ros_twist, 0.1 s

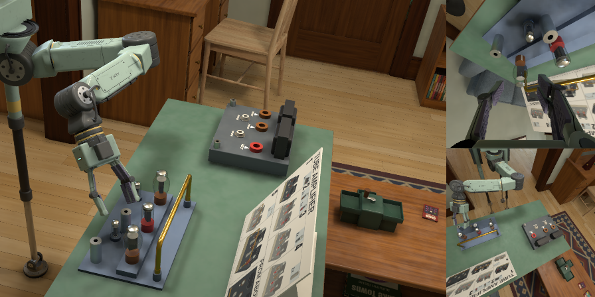R 690 -383 153, 56 -36 -75, 54 84 0, 64. Base. Camera 1063 -1277 960, -14 82 -55, 97 24 11

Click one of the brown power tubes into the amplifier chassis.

twist: {linear: {x: 0.019, y: -0.007, z: -0.020}, angular: {x: 0.00, y: 0.00, z: 0.00}}
gripper: {position: 0.064}
cmd_vel: {linear: {x: 0.000, y: 0.000}, angular: {z: 0.00}}
